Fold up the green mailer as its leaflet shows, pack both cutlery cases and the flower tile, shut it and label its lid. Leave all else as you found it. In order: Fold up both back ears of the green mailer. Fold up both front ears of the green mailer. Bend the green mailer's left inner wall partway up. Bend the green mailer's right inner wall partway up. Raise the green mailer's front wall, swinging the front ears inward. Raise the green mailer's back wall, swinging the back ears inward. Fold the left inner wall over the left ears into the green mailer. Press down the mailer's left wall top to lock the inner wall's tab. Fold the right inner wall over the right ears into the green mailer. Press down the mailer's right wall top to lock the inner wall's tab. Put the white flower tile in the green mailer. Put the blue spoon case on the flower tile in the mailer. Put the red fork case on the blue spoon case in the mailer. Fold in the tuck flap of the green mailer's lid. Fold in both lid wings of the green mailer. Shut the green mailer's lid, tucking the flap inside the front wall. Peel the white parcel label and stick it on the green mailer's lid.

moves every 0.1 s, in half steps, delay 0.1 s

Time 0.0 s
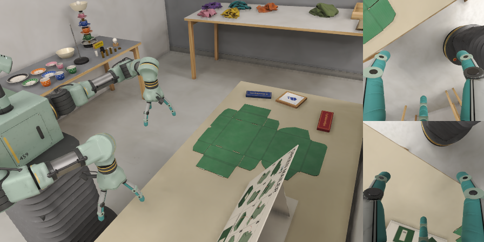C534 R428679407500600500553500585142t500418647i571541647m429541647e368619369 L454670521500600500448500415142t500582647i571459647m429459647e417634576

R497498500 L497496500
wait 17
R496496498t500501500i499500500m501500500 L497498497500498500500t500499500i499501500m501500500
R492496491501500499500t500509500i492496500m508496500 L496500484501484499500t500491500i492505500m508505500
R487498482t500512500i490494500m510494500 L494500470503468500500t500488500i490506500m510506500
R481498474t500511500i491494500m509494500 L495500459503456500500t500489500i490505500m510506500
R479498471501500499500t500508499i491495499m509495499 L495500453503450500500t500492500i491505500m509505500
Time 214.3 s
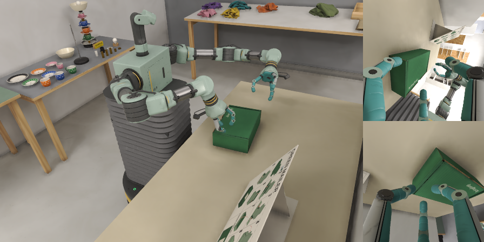C534 R531676493540591509540474588038t500473646i523514647m477513647e440624458 L591672558466542416541426446100t500558646i550471647m450471646e556656651

R467490357525542488500
R467490357526542490500
R467490357524542491500e433522486
R467490360524542491500
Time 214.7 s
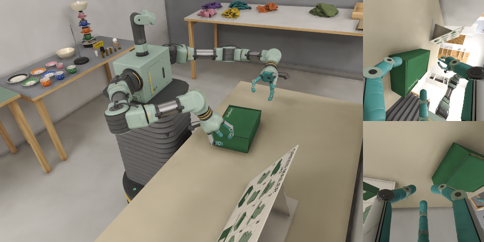C534 R525675467549587512558458569036t500474646i522513647m478513647e426629453 L591672558466542416541426446100t500558646i550471647m450471646e556656651

R467490360523542490500
R467490360523542490500
R468492358523542490500
R468490358525542488500
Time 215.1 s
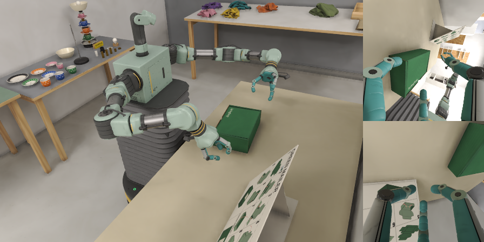C534 R520674444556582511569447548036t500474646i522513647m478513647e418632452 L591672558466542416541426446100t500558646i550471647m450471646e556656651

R467490360525542488500
R467490360525542488500
R467490360523542490500
R468490361523542490500
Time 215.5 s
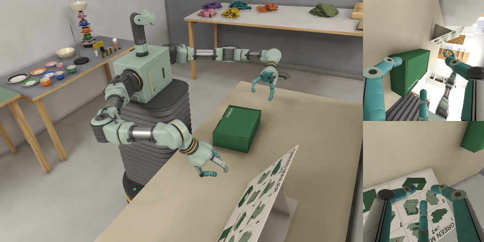C534 R516673424562578509574438527036t500474646i522513647m478513647e418635452 L591672558466542416541426446100t500558646i550471647m450471646e556656651

R474490386520534492500
R482494427
R491494470506510497500
hold
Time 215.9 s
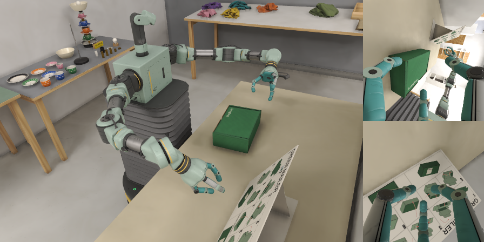C534 R512672406566574506574433507036t500474646i522513647m478513647e423636452 L591672558466542416541426446100t500558646i550471647m450471646e556656651

hold
hold
hold
hold
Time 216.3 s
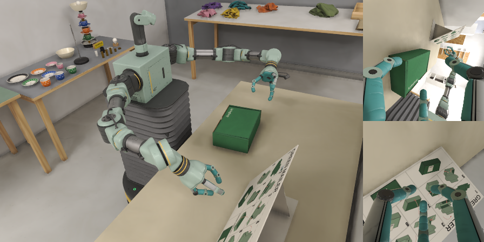C534 R512672406567574506574433506036t500474646i522513647m478513647e423636452 L591672558466542416541426446100t500558646i550471647m450471646e556656651

hold
R500494506
hold
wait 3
B501495500
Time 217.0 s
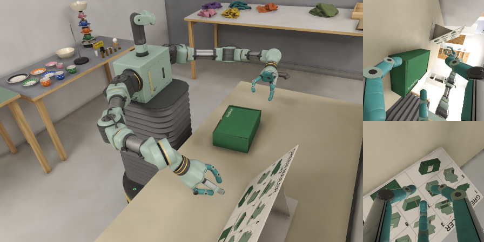C534 R513671406567574506574433506036t500474646i522513647m478513647e423635452 L591672558466542416541426446100t500558646i550471647m450471646e556656651

B504485499
B507472497
B510460496
B512450495
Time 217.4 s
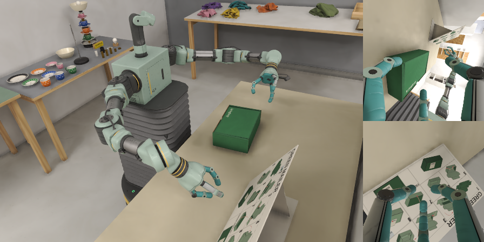C534 R509671398566575505574433506036t500474646i522513647m478513647e420636443 L588672549465542416541426446100t500558646i550471647m450471646e554656641

B514442494
B515436493
B516432493
B516430494
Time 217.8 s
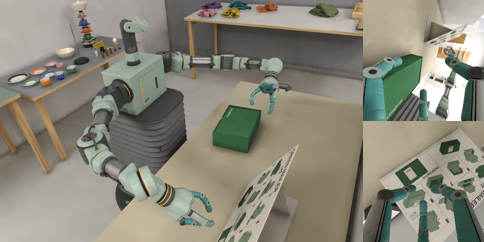C534 R497671368567574504574433504036t500474646i522513647m478513647e410635419 L579672517463542417540426445100t500558646i550471647m450471646e548656615

B516431494
B515435494
B514440494
B513448494
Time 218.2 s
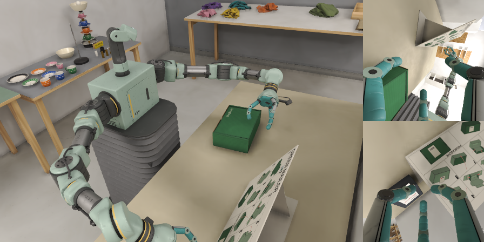C534 R487672344567574503574433503036t500474646i522513647m478513647e399635394 L571672492462542418539426444100t500558646i550471647m450471646e540656587

B511457496
B508469497
B504481498
hold
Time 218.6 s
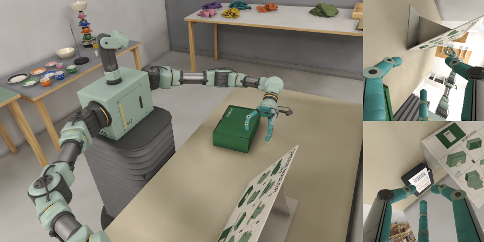C534 R481672329567574503574433502036t500474646i522513647m478513647e393635380 L566672476461542418538426444100t500558646i550471647m450471646e536656572

hold
hold
hold
hold
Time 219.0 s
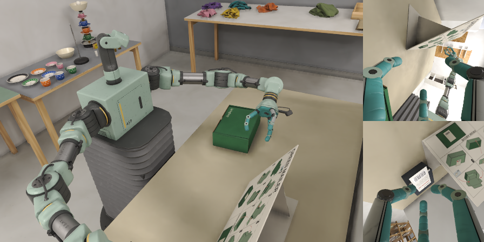C534 R481671331567574502574433503036t500474646i522513647m478513647e393635380 L567672478461542418538426445100t500558646i550471647m450471646e536656572

hold
hold
hold
hold
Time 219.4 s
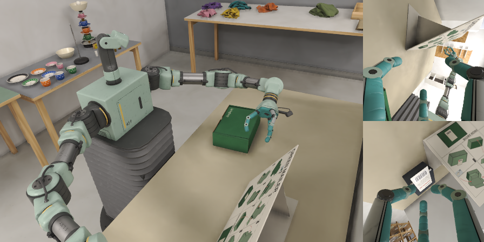C534 R481671330567574503574433502036t500474646i522513647m478513647e393635380 L566672477461542418538426444100t500558646i550471647m450471646e536656572

R497520503501500486500i501500500m499500500
R494546500501498469500
R492570497502498458500
R490574495501500450500
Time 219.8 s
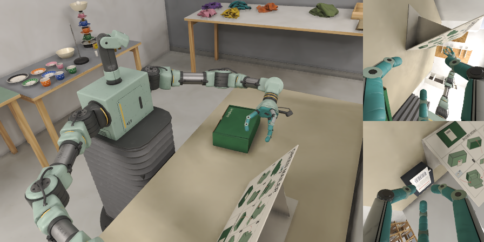C534 R481678330577564504564423502037t500474646i523513647m477513647e388642380 L566672477461542418538426444100t500558646i550471647m450471646e536656572

R492572497501500450500
R493570498502500452500
R500562497502500458500
R509550498500502465500
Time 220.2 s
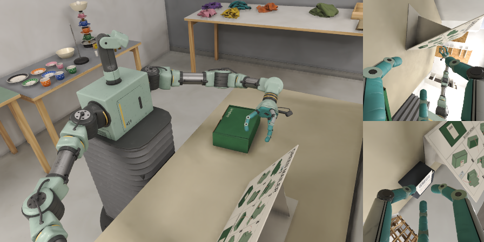C534 R480688329589545504545410502037t500474646i523513647m477513647e383655381 L566672477461542418538426444100t500558646i550471647m450471646e536656572

R524534500500502476500
R535518503501500486500
R545506505
R546500506500500497500
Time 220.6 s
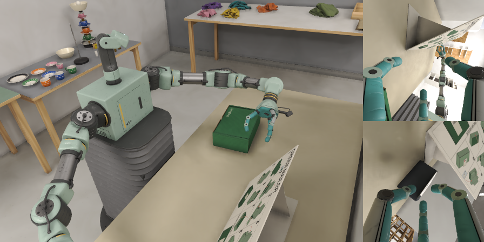C534 R486693328594534504534406501037t500474646i523513647m477513647e387661382 L566672477461542418538426444100t500558646i550471647m450471646e536656572

R535496506
hold
hold
hold
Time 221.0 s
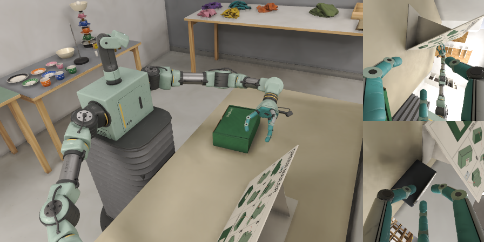C534 R490693329594534504534406501037t500474646i523513647m477513647e391662382 L566672477461542418538426444100t500558646i550471647m450471646e536656572

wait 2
Rt500504500i496498500m504498500
Ri495497500m505498500
Rt500504500m505498500
Rt500504501i495497500m505498500
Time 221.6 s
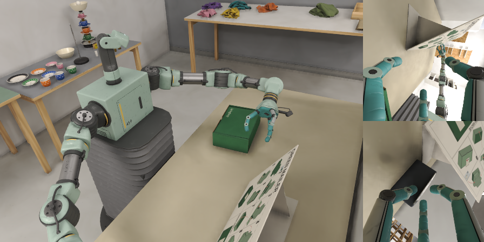C534 R490693329594534504534406501029t500477646i519511647m481511647e391662382 L566672477461542418538426444100t500558646i550471647m450471646e536656572

Rt500504501i495497500m505497500
Rt500505500i495497500m505497500
Rt500506500i495497500m505497500
Rt500506500i495497500m505497500
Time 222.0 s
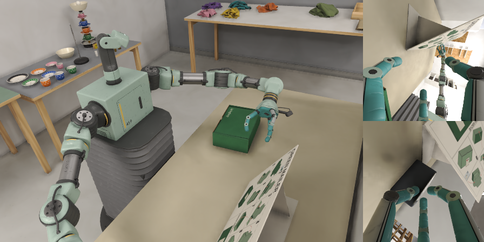C534 R490693329594534504534406501017t500483647i514508647m486508647e391662382 L566672477461542418538426444100t500558646i550471647m450471646e536656572

Rt500506500i495497500m505497500
Rt500506500i495497500m505497500
Rt500506499i494497499m505497499
Rt500506499i494497499m505497499
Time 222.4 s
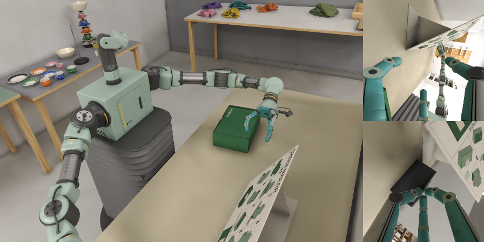C534 R490693329594534504534406501004t500490647i508505647m492506647e391662382 L566672477461542418538426444100t500558646i550471647m450471646e536656572

Rt500506499i495497499m505496499
Rt500504498i496497497m504497497
R501496504i496496496m505496496
R501486504t500506497i494495496m506495496
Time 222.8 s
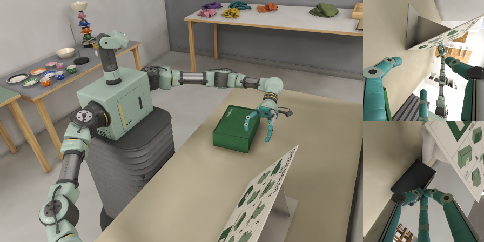C534 R490692329594534504534406501002t500491647i506505647m493505647e391662382 L566672477461542418538426444100t500558646i550471647m450471646e536656572

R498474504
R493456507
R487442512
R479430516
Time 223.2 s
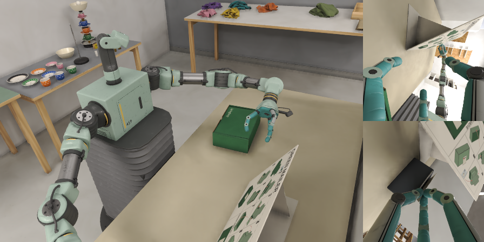C534 R489688329594534504534406501000t500491647i506504647m493505647e389659381 L567672477461542418538426444100t500558646i550471647m450471646e536656572

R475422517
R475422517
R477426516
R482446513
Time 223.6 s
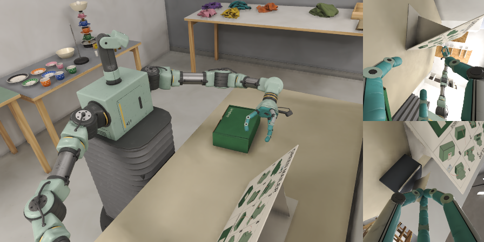C534 R485675331594534504534406501000t500491647i506504647m493504647e381654381 L566672477461542418538426444100t500558646i550471647m450471646e536656572

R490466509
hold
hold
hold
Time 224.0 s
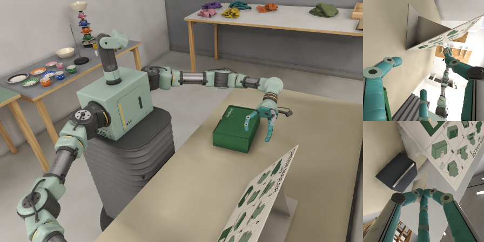C534 R484673332594534504534406501000t500491647i506504647m493504647e379652381 L566672477461542418538426444100t500558646i550471647m450471646e536656572

R499470517500496500500 L496496504508486503500t500495500i496503500m504503500
R500442533501492501500 L493496507517474506500m505503500
R501416548500488503500 L490496509524462508500t500495500i496503500
R500408554501488504500 L490496512527458508500i495503500m505503500
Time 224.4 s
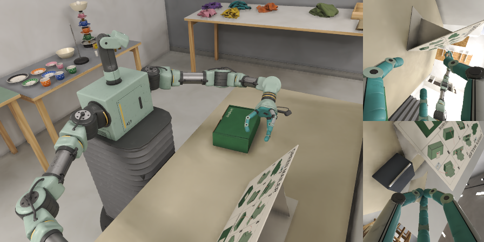C534 R485665337593535508535406502000t500491647i506504647m493504647e378649381 L566672477471548417548433444090t500553646i546474646m455474646e536655577

R502406555501486504500 L490494509527456508500m505503500
R500408554503488503500 L491494508527456508500t500499500i495502500
R502408552501486501500 L490496507526456511500t500495500i496502500m504503500
R500410554501488501500 L491496508526456511500i496503500m504503500
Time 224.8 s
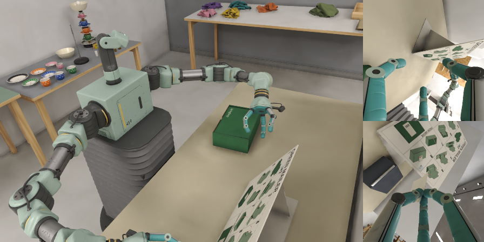C534 R485652344592537514536407504000t500491647i506504647m493504647e377643381 L565672478486558420562442447082t500551646i541476646m459476646e535651584

R502416558501486501500 L490496507526456511500t500495500i496503500m504502500
R501426564501488504500 L491494508528456510500t500495500i496503500m504502500
R501444575501486504500 L491496508528456510500t500495500i496502500m504502500
R502462585500488503500 L491496508528456510500t500495500i496502500m504502500
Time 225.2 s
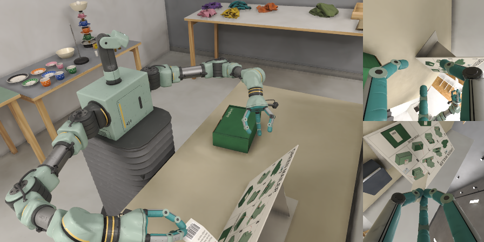C534 R485640353590538520538408506000t500491647i506504647m493504647e377639381 L564672480501569428577453456070t500545646i537479647m463479646e535645585

R501478594501488501500 L490496507526456511500t500495500i496502500m504502500
R501488599501488501500 L491496505526458511500t500495500i496502500m504502500
R501494602501486504500 L493496507525458512500t500495500i496502500m504502500
R502496603500486503500 L493496507523458514500t500495500i496502500m504502500
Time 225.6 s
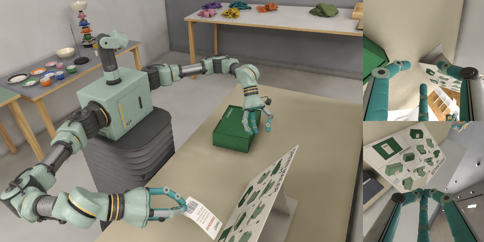C534 R485638370588540527539408508000t500491647i506504647m493504647e373638381 L564672481513580442589465471059t500538646i532481647m468481646e536639582

R502496603500486503500 L493496507520456517500t500495500i496502500m504502500
R502496603500486503500 L493496507519456518500t500495500i496502500m504503500
R502498603501488504500e496494501 L493496507518458519500t500495500i496502500m504502500
R502496603501488504500e503490500 L494496505516458521500t500495500i496503500m504502500
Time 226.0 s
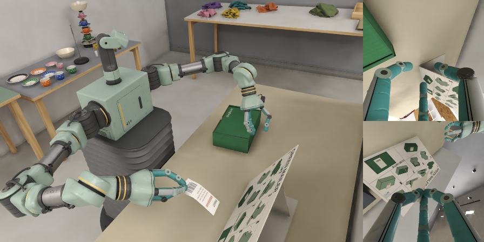C534 R486638387585541533540409511000t500491647i506504647m493504647e371638382 L563672482517587454597476490048t500532646i528484647m473484646e536634577

R501498605501488504500 L495496507515458522500t500495500i496503500m504502500
R501496605501486501500 L495496507512458522500t500495500i496503500m504502500
R501498605501486501500 L494498508510458523500t500495500i496502500m504503500
R502496603501486501500 L494498508509458524500t500495500i496502500m504503500
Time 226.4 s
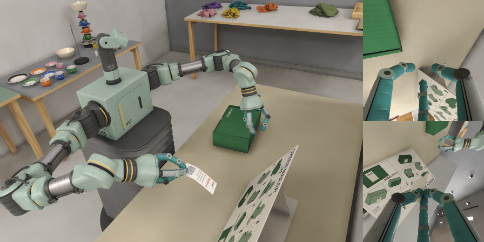C534 R486638401582542538540409513000t500491647i506504647m493504647e372637382 L562672483516592463599487509038t500526646i524487647m477486646e537631572

R502496603500486503500 L494498508507458526500t500496500i496502500m504503500
R502496603501486504500 L494498508504458526500t500496500i496502500m504502500
R504496605500486503500 L494498508502458528500t500496500i496502500m504502500
R504496605501488504500 L495498510500456527500t500496500i496502500m504502500
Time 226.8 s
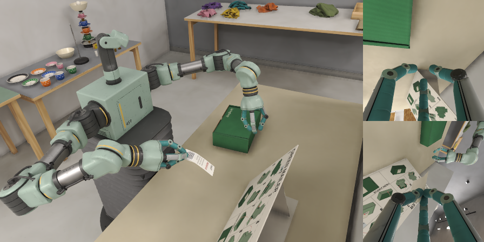C534 R487638417578543545541410515000t500491647i506504647m493504647e375636381 L561672484510595469595500532028t500521646i519489647m481489646e537629569

R504496605500488503500 L495498510500456530500t500496500i496502500m504502500
R501498605501488504500 L495498510500456530500t500496500i496503500m504502500
R502498603500486503500e547480498 L494498508499458528500t500496500i496503500m504502500
R501498602500486503500 L495498507499458528500t500496500i496503500m504503500
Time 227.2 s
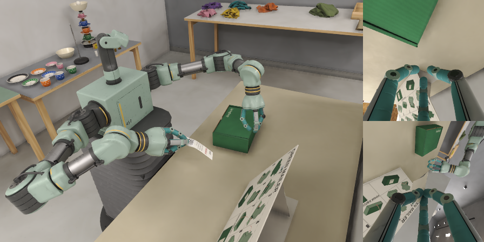C534 R488638435574545550542411518000t500491647i506504647m493504647e381634381 L560673485501596471581516556016t500515646i514492647m486492647e537630568

R502496588501488501500 L495498507497464524500t500496500i495502500m504503500
R501494575501490501500e534462504 L495496507499470520500t500496500i495502500m504503500
R500494562501492501500e519432512 L497496506499476517500t500495500i495502500m505502500
R500494559500492503500e506392522 L497498506501476516500t500495500i495503500m505502500
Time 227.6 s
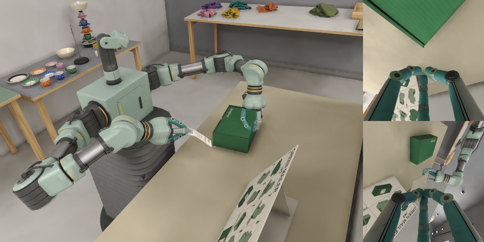C534 R488638446571545554542411520000t500491647i506504647m493504647e387628381 L560672486496595470570525567007t500511646i510494647m490495647e537632568

R498492569500492503500e510368534 L495498507499472520500t500495500i495503500m505502500
R500488581500492503500e522356548 L494498508499466523500t500495500i495503500m505503500
R501488591500492503500e534360555 L495498510499460525500t500498499i496503498m504502498
R501488591500490503500e541378557 L495498510500460527500t500495498i493504496m506504496
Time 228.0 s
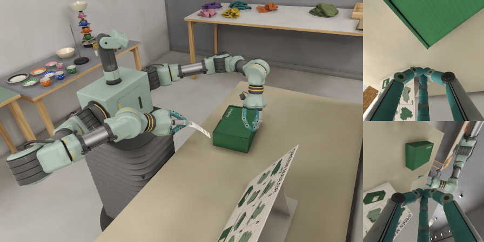C534 R488637458567546558542412522000t500491647i506504647m493504647e389606387 L559673487490594468554532578000t500507647i507496648m493496648e537633568

R501490567e535418544 L495498507499470520500i493504496m507504496
R500494538e523458525
Re512490508 L499498501t500495498
hold
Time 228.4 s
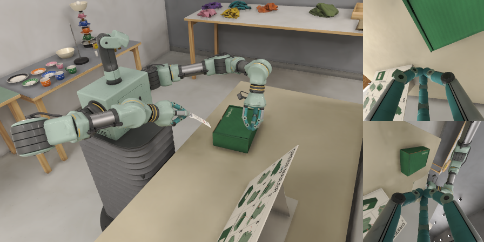C534 R489636467565547560542412523000t500491647i506504647m493504647e393595393 L559673488486593466540536584000t500507647i506496648m494496647e537634569

hold
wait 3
R496498501 L500498503
hold
hold
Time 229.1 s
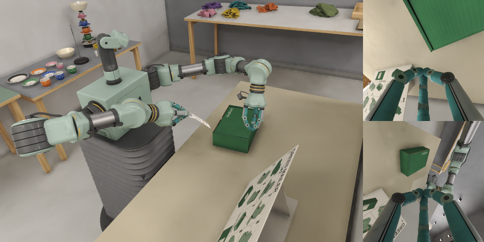C534 R489636467565547560542412523000t500491647i506504647m493504647e392595393 L559673488486593466540536584000t500507647i506496648m494496647e537634569

hold
hold
B498504497
B495510493
Lt500496498m506504497 B491519487
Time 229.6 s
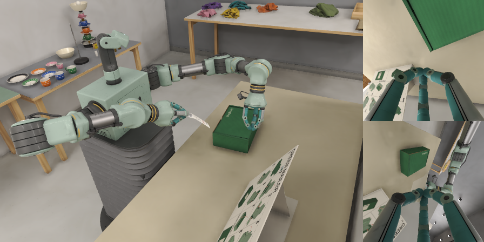C534 R488636467566546560542412522000t500491647i506504647m493504647e391595395 L559673487486593467541536584000t500507647i506496648m494496647e538634570

B487527482
B483536477
R500498508 B480543472
L498498504 B477549468
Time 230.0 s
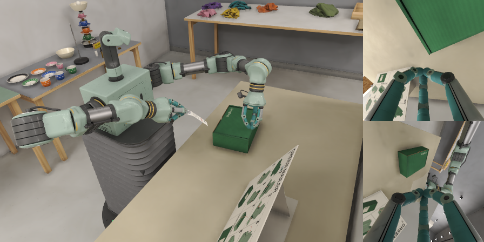C534 R487636475568547556543412520000t500491647i506504647m493504647e386595411 L559673492484593467545536582000t500507647i506496648m494496648e542634577

Lm506503497 B475554464
B472559461
Li494503497 B471564458
R501498504499500501500 B469567455
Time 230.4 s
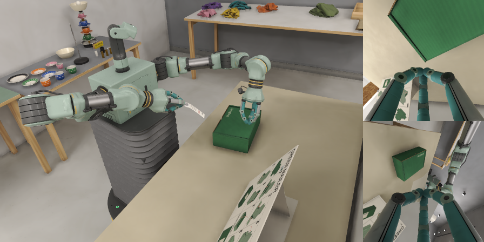C534 R485636494574547548545412515000t500491647i506504647m493504647e378596438 L558673503481593469554536576000t500507647i506496648m494496648e551634587

B469569454
B468570453
B468571454
B468570454
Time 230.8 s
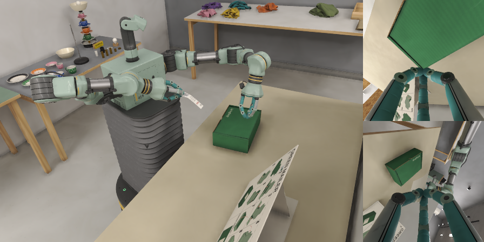C534 R485636515580547538547412510000t500491647i506504647m493504647e372595473 L559673514477593472563536568000t500507647i506496648m494496648e562634598

B469568455
B471565457
B472561460
B474556463
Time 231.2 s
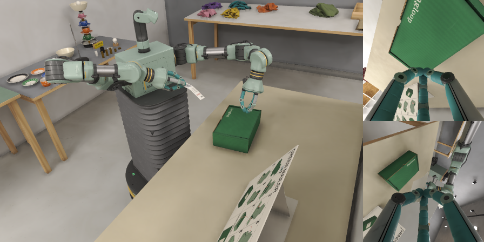C534 R489636535584547528548412504000t500491647i506504647m493504647e371595506 L562673525473593475571536560000t500507647i506496648m494496648e575634608

B477550466
B480544470
B483537475
Lm505503497 B485530481
